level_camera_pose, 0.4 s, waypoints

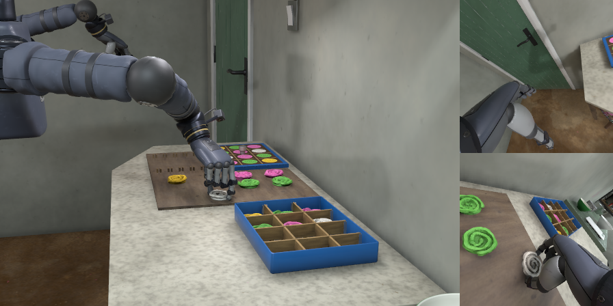R -26 413 1264, 0 100 0, 71 0 -70, 31, tips 15 14 124, 15 78 125, 6 44 68, -10 40 61, -21 40 54. L -390 171 1908, 0 100 0, -68 0 -73, 96, tips 15 12 123, 21 -106 124, 4 -106 125, -13 -107 122, -28 -104 102. Base. Camera 436, 0 24 97, 100 0 0
R494603566500600500571500430031t500500500i500500500m500500500r500500500l500500500 L402543727500600500432500427096t500500500i500500500m500500500r500500500l500500500 B500500500

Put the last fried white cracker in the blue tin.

R494599566500600500571500430016t501512499i501489498m500500496r500501497l500501497
